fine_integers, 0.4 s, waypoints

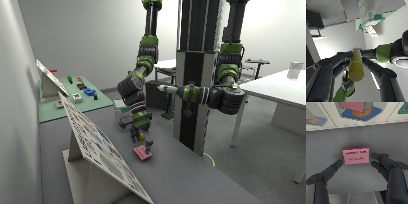R 569 7 51, -1 -1 -100, -42 -91 2, 66, tips 0 -42 145, 12 41 147, -12 41 147. L 423 51 251, -38 -92 -11, 87 -40 28, 15, tips 0 16 144, 12 -17 146, -12 -15 145. Base. Camera 989 316 457, -79 -48 -39, -51 86 -1
56888,699,5100,30547,-6669,-51,6641,0,-4242,14542,1152,4118,14651,-1151,4100,14678,42280,5123,25069,16672,7980,-12287,1549,0,1648,14402,1151,-1704,14555,-1152,-1518,14526,0,0,0

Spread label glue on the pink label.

56920,669,5115,30540,-6666,-46,6667,0,-4237,14540,1151,4078,14636,-1152,4123,14677,44084,7951,27069,15042,10288,-15610,97,0,-100,13672,1152,151,13704,-1151,54,13848,17,-4,10
